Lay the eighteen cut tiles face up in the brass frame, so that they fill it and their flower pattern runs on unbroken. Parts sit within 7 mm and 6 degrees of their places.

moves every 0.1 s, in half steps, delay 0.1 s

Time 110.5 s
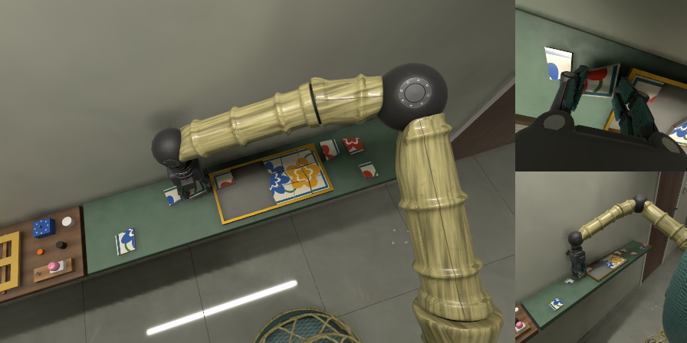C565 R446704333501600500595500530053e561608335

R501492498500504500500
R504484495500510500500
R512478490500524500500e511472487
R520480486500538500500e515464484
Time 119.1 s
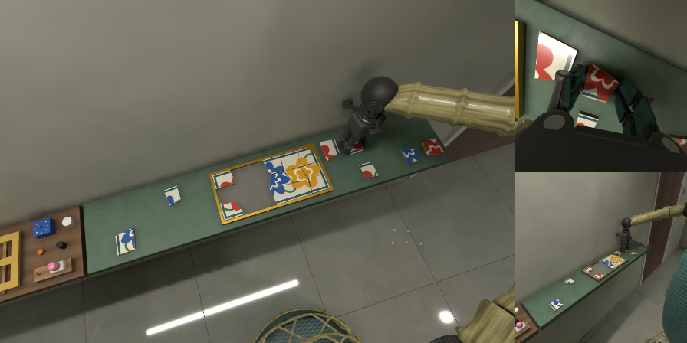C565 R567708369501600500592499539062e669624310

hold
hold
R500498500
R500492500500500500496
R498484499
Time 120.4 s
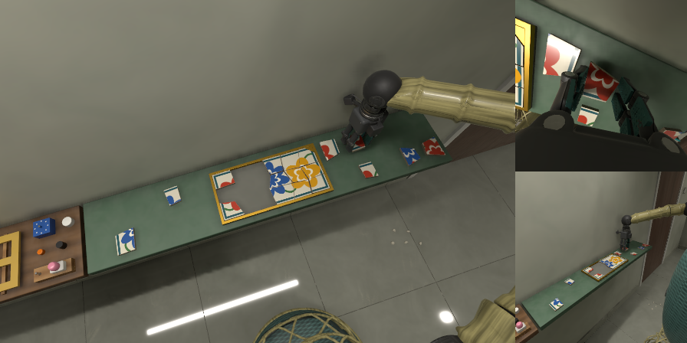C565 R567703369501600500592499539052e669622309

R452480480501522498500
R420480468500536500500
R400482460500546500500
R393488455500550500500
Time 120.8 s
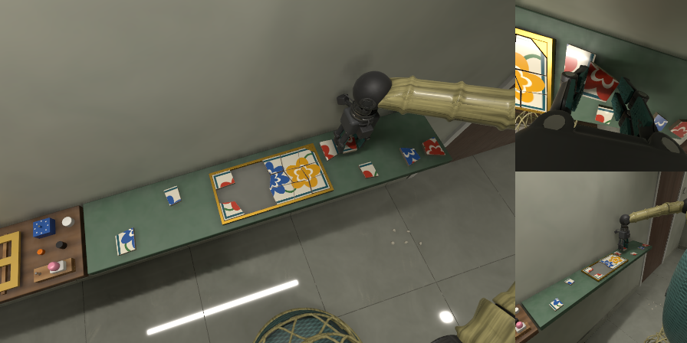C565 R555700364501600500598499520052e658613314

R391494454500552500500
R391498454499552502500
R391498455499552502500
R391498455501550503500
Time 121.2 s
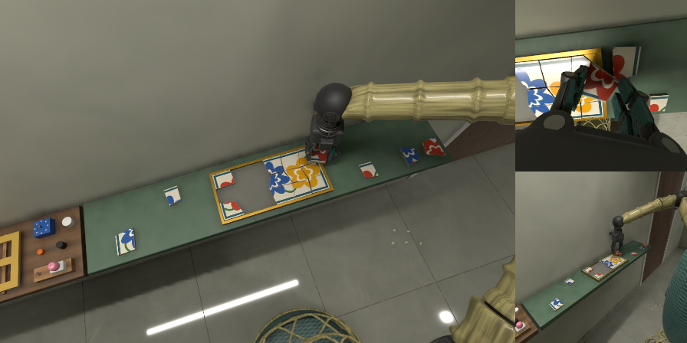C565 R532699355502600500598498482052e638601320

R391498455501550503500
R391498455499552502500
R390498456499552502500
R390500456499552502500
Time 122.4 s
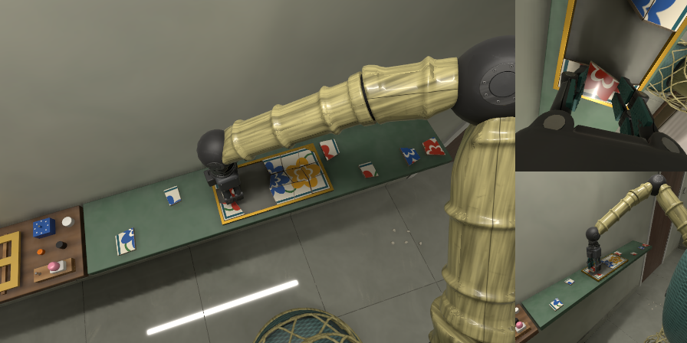C565 R471701329500600500537500407052e574581319

hold
R498500499
hold
hold
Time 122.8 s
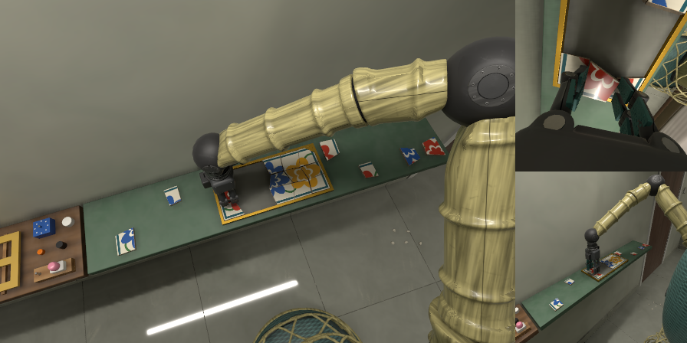C565 R469702328500600500534500406052e572582319

hold
hold
R502500501
hold
hold
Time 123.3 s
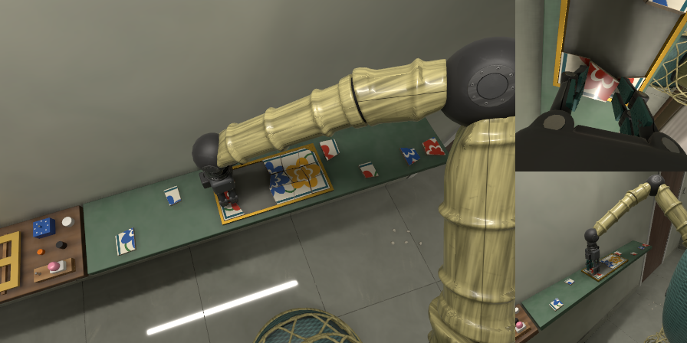C565 R469703328500600500534500406052e572582319

hold
R500504500
R502508501
R502510501
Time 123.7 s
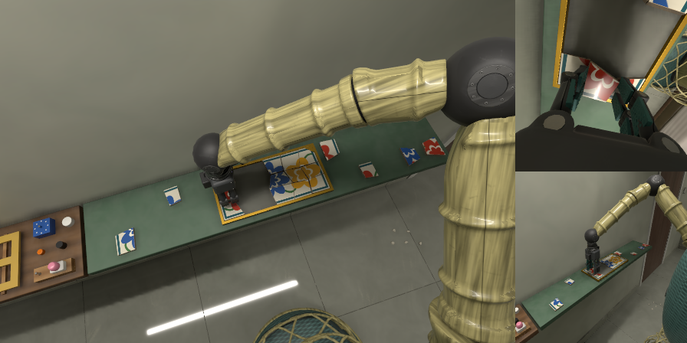C565 R469703328500600500534500406052e572582319

R500510500
R501510498
R500508500
R498504499
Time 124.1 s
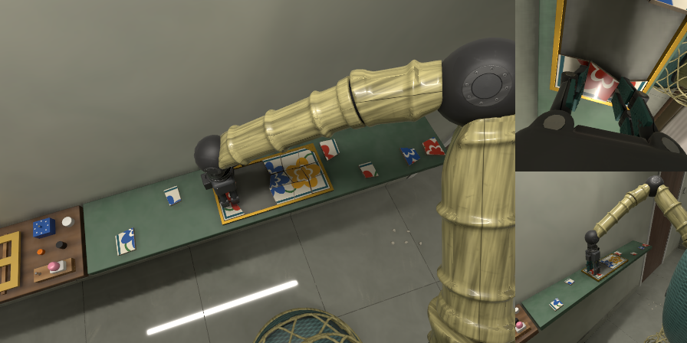C565 R469706328500600500534500406052e571583320

R496502499
R494502498
hold
hold
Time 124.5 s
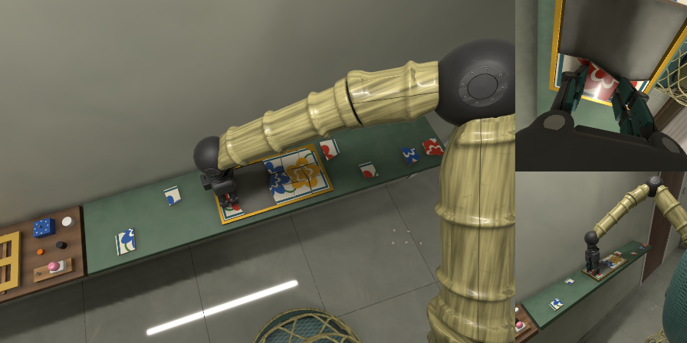C565 R468706328500600500534500406052e570583320

hold
R500500500500500500515
R498500499500500500504
R503492499500498500500
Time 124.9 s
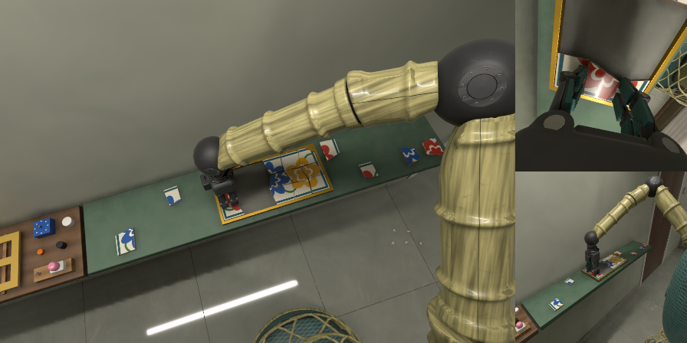C565 R468706328500600500534500406063e571583320

R511482500501496498500
R537474505500486500492e542490497
R570470512500470500500
R599472516500458500500
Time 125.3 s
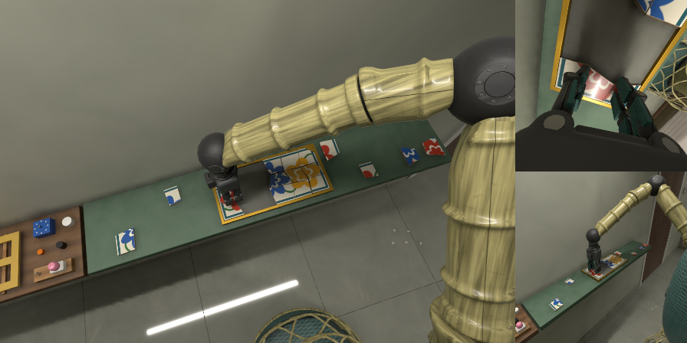C565 R476701330500600500545500411048e580582320

R611478518500454500500
R614486520499452497500e630522502
R616494520499450497500e627528497
R616500520501448498500e629534493
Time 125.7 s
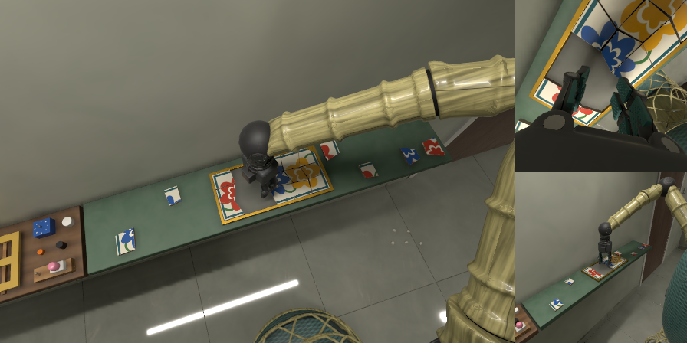C565 R500698334500600500573500432048e608586321

R619500519501450498500e628540489
R619500519499450497500e628544484
R617500519499450497500
R616502520501450498500
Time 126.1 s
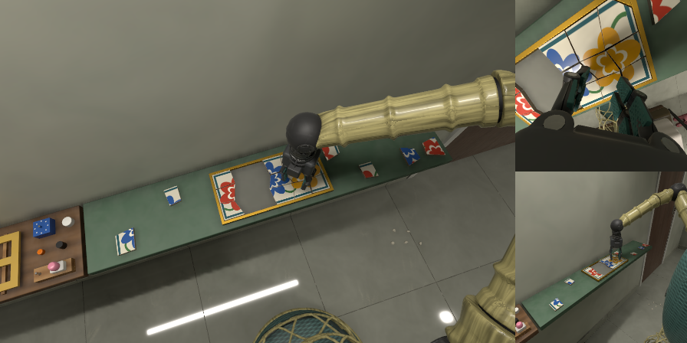C565 R526698338500600500593500463048e637596317

R619502519501450498500
R619500519499448497500
R616500520499448497500
R614502520499450497500
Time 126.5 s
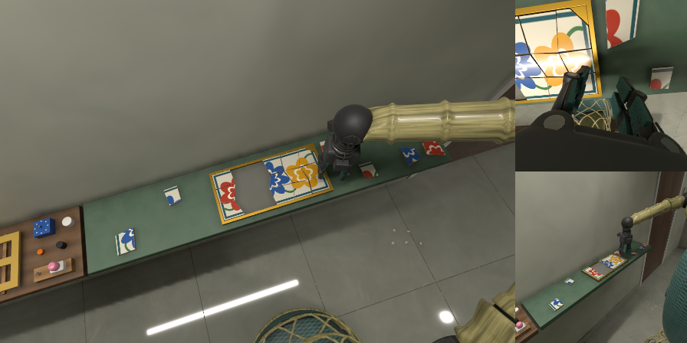C565 R551698343499600500600501501048e663611308

R613504519501452496500
R599508516501458496500
R577510512499468497500
R550508508499478497500
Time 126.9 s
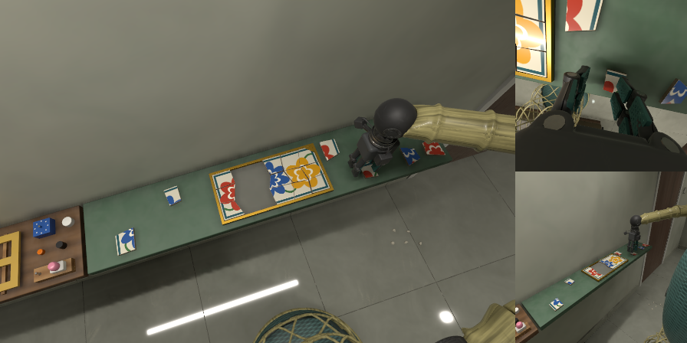C565 R572699347500600500595500531048e681627298

R526506505501488498500
R510504502
R500500500501498498500
R498498499
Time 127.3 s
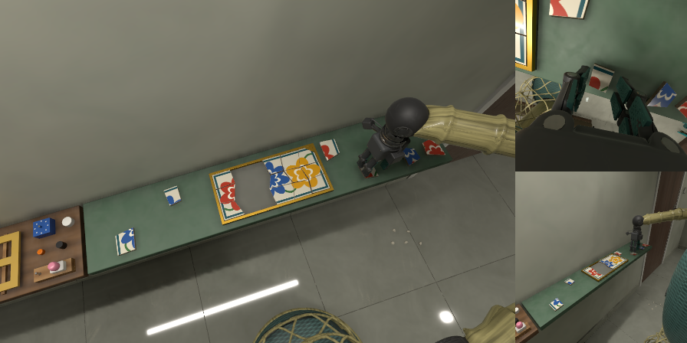C565 R576700347500600500593500536048e684630296

hold
hold
R500510500
R500522500
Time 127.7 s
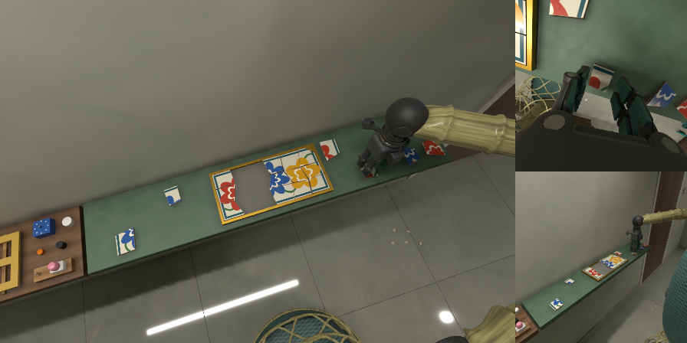C565 R576701347501600500593499536048e684630296

R498526499500502500500
R498526499
R499522497
R501518498
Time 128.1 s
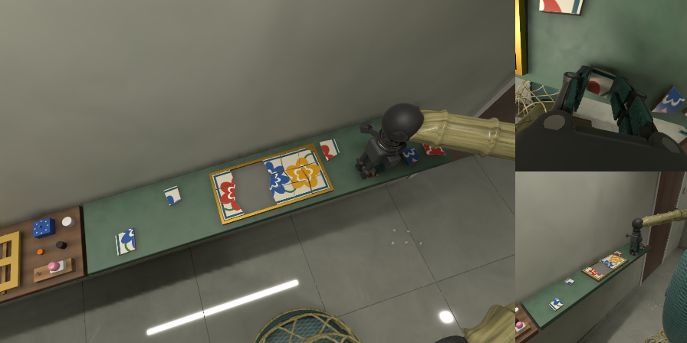C565 R576707347501600500594499535048e684632297

R500510500
hold
hold
R498500499501500498488
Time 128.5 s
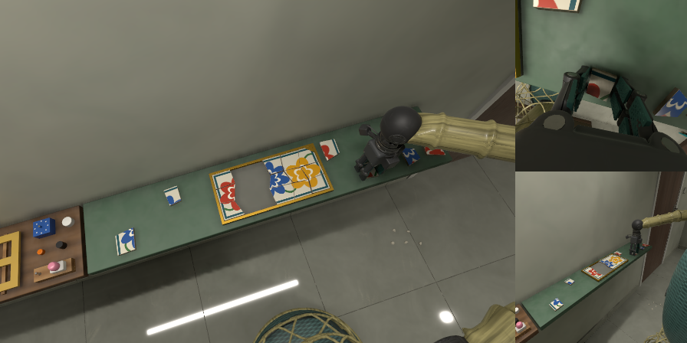C565 R576708347501600500593499535048e684632297

hold
R500500500500500500500
hold
R500498500
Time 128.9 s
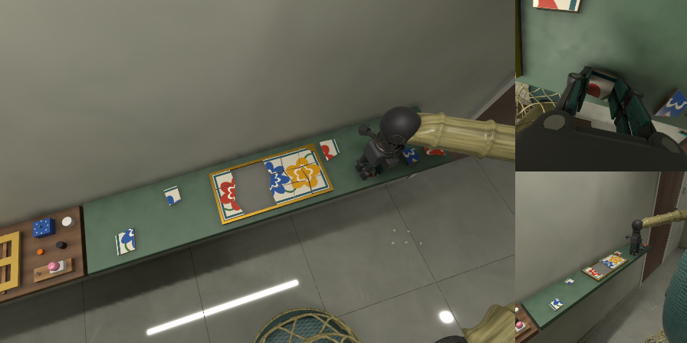C565 R576708347501600500593499535040e684632297

R498492499500500500494
R498484499
R499476497
R499474497
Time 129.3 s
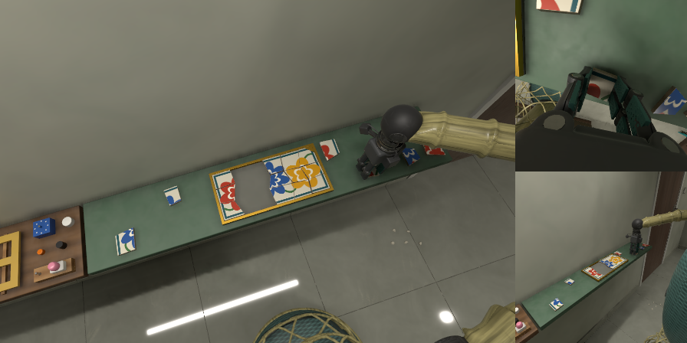C565 R576705347501600500594499535040e684631297

R498482499
hold
hold
hold
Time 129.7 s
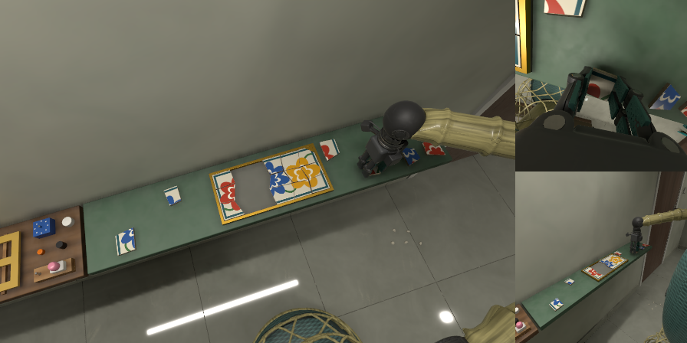C565 R576703347501600500594499535040e684631297

R492492499
R481484499
R452480497
R422482496
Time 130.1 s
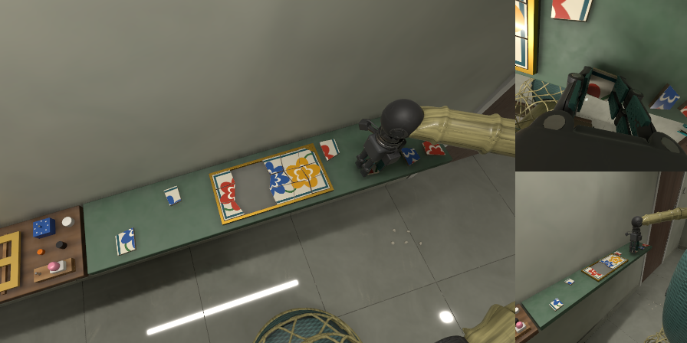C565 R571701347501600500594499535040e680626299

R401484497
R394486496500498500500
R394492498
R392496498
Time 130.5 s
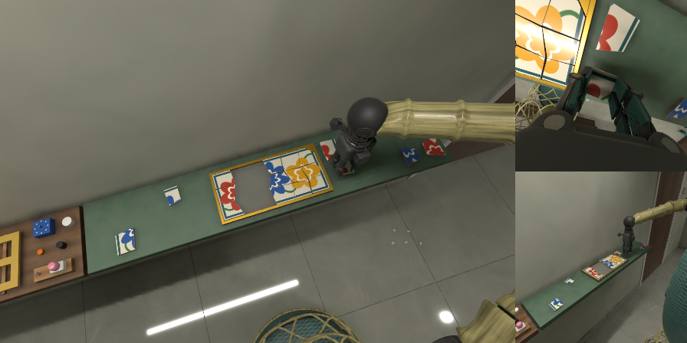C565 R549698347502600500593498536040e660610311

R390498497
R392498498
R393498496
R393500496
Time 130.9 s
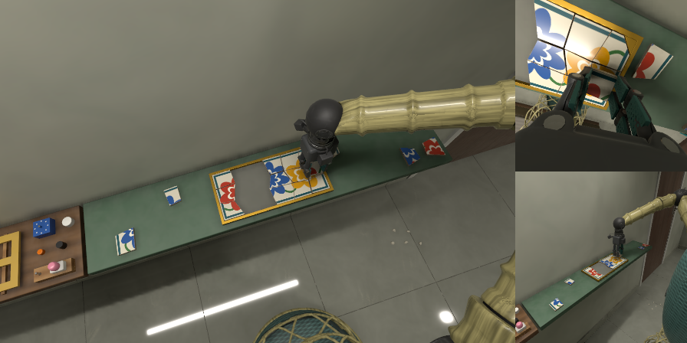C565 R526698346502600500593498537040e637601321

R392500498
R392498498
R392498498
R392500498501498503500
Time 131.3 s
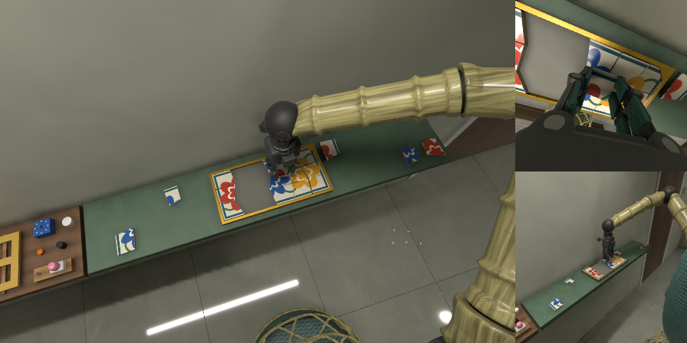C565 R506698345502600500593498537040e620598326

R394504498
R400508499
R419512499
R441514499
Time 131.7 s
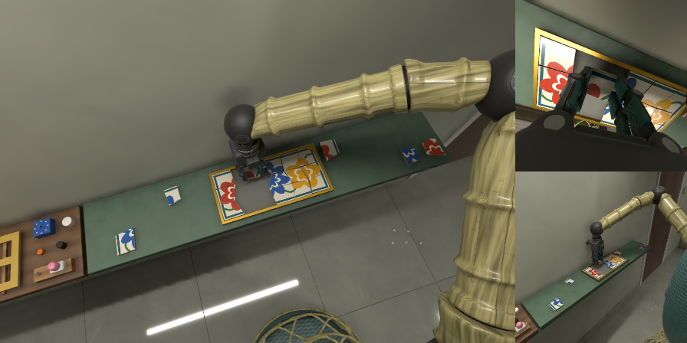C565 R484700344502600500593499538040e598597330

R466512500
R485508501
R496504500
hold
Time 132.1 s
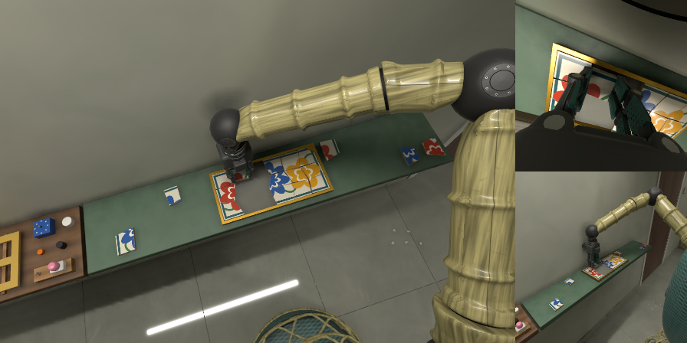C565 R478702344501600500593499537040e589599332

hold
Re488478487
R498500499e473450469
Re462436458
Re458432452
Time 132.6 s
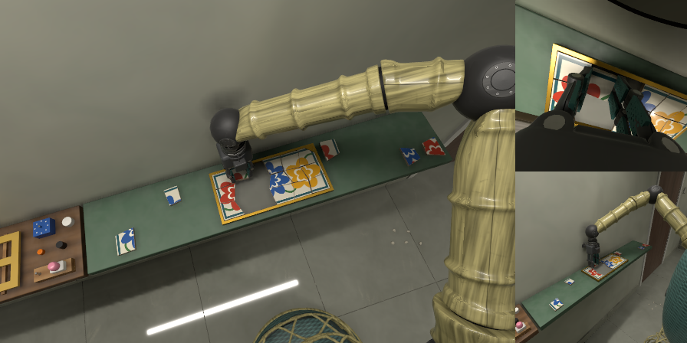C565 R478703344501600500593499538040e584591327

Re456434451
Re455440451
Re451444447
Re450448447
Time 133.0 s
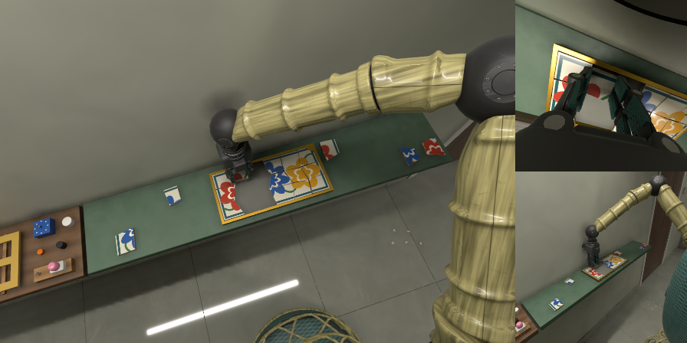C565 R478703344501600500593499538040e574578316

Re450452447
R500498500e447456448
R498498499e447462448
Re445466447
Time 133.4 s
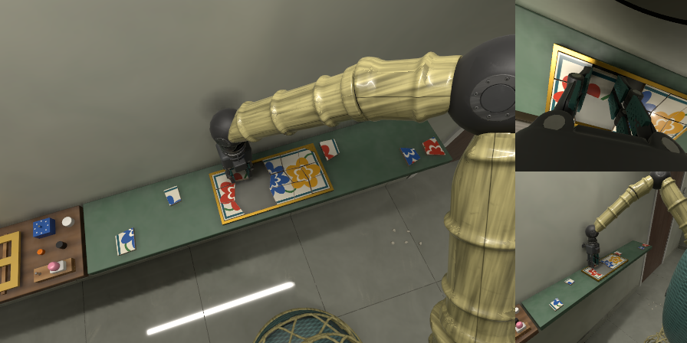C565 R478703344501600500593499538040e563569305

Re445470447
R500498500e451476454
R500498500e472486472
Re491496490
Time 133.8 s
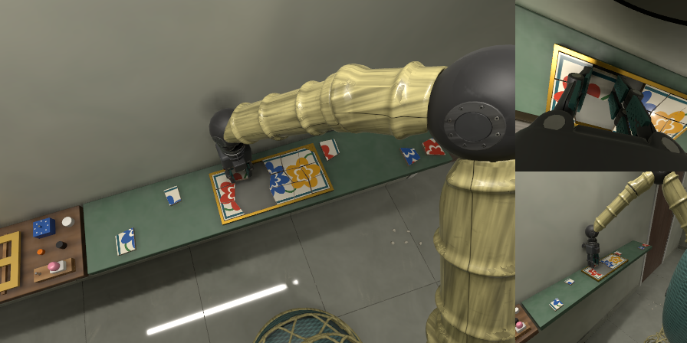C565 R478702344501600500593499538040e554564296

hold
hold
hold
R500504500
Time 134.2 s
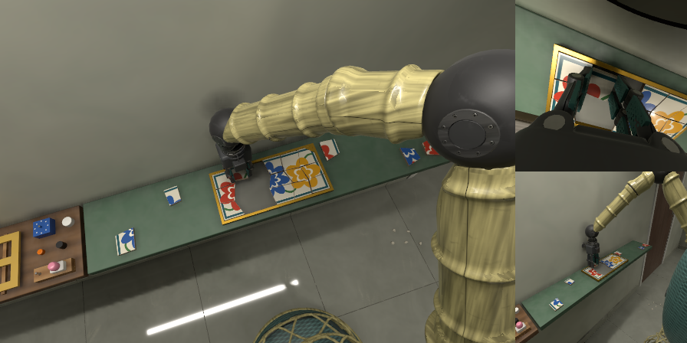C565 R478702344501600500593499538040e554564296

R502510501e509508516
R503512499e513512522
R501512498e514512520
R499510497e511512517
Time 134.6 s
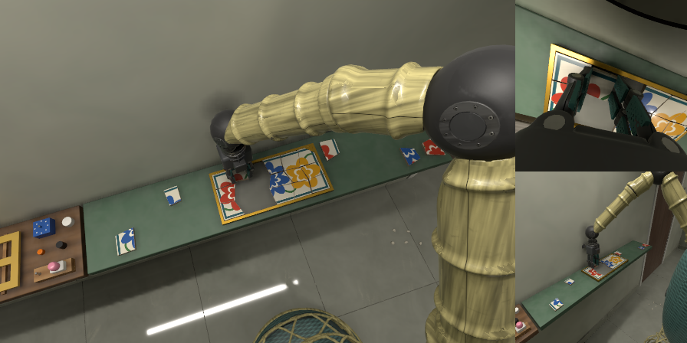C565 R478705344501600500593499538040e556566300

R500508500e511512517
R499504502e513510518
R497502501e513512518
Re511510515
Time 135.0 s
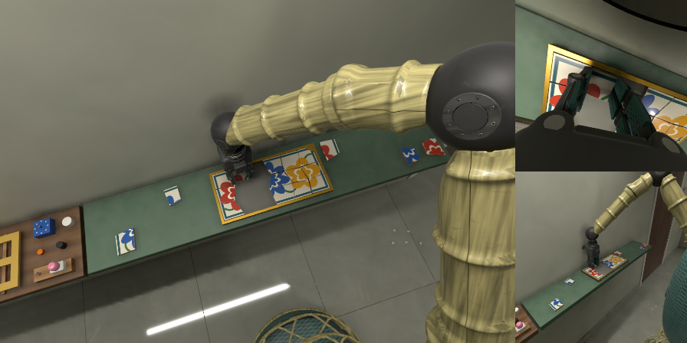C565 R478706344501600500593499538040e559568303

R497500501
Re509506510
hold
hold
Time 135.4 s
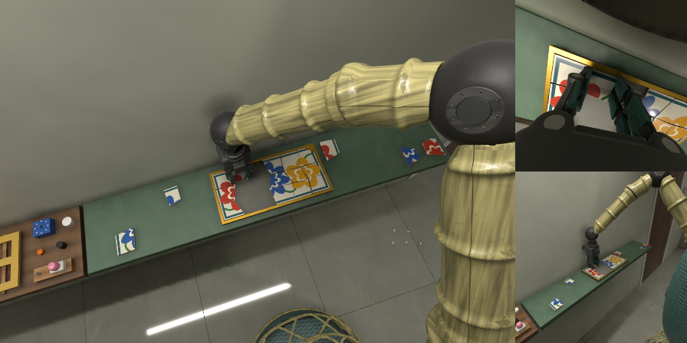C565 R477706345501600500593499538040e560569305

hold
R498500499500500500514
R500500500500500500504
hold
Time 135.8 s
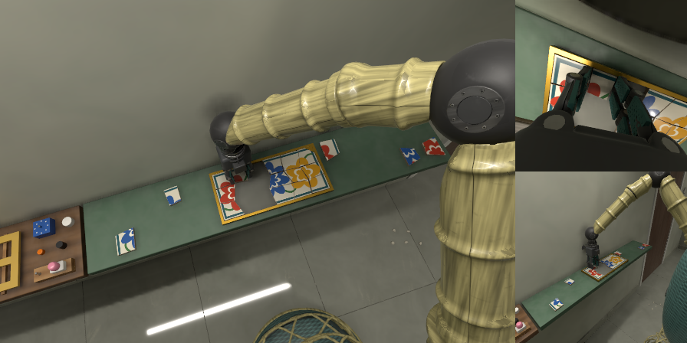C565 R477706345501600500593499538051e560569305

R506490500e522504508
R518478504500500500514e545506517
R546472515500502500500e564498511
R572470523e575488500
